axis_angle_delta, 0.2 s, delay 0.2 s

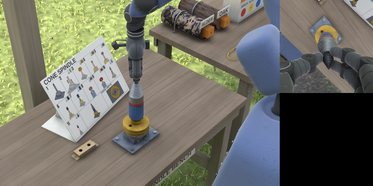R 652 -91 333, 0 -2 -100, 73 -69 1, 12, tips 0 -18 177, 15 16 178, -15 17 178. Base. Camera -255 856 1297, 53 -57 -62, -73 -69 1

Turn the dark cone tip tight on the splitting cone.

position: 0.0 0.0 0.0; rotation: -0.01 0.00 -1.00 12.6; gripper: 0.0; thumb: 0.0 1.3 -0.6; index: 0.0 -0.8 -0.4; middle: 0.0 -1.0 -0.3
base: 0.0 0.0 0.0
